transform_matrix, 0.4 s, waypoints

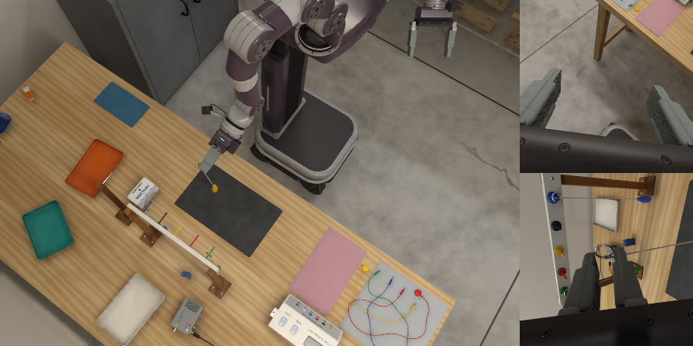R -14 -639 301, -11 -83 -55, -19 56 -80, 19. L 334 -18 390, 41 -62 -67, -83 -55 0, 94. Base. Camera 394 -935 1554, -20 27 -94, 82 57 -1
right matrix: -0.975 -0.192 -0.115 -0.014 -0.014 0.563 -0.826 -0.639 0.223 -0.804 -0.551 0.301; gripper: 0.019
left matrix: 0.369 -0.834 0.410 0.334 -0.559 -0.551 -0.619 -0.018 0.743 -0.001 -0.670 0.390; gripper: 0.094
base: 0.000 0.000 0.000

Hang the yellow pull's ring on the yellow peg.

right matrix: -0.667 -0.742 -0.064 0.017 -0.259 0.312 -0.914 -0.733 0.699 -0.593 -0.401 0.295; gripper: 0.014
left matrix: 0.369 -0.834 0.409 0.335 -0.559 -0.551 -0.620 -0.019 0.743 0.000 -0.670 0.390
